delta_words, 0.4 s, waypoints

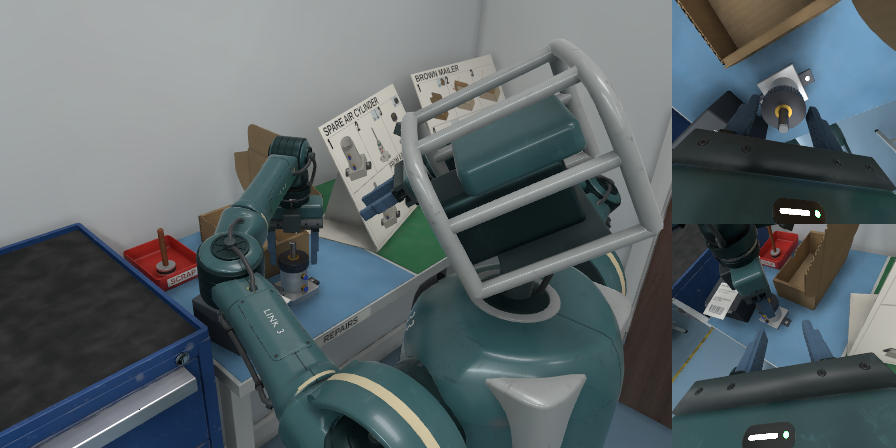R 64 466 941, -78 61 8, 11 1 99, 49. L -77 561 911, 0 100 0, 100 0 5, 66. Base. Camera 1493, 0 47 88, 100 -1 0

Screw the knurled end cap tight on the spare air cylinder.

R right 0 L right 0 ccw 26 open 3 B500500500
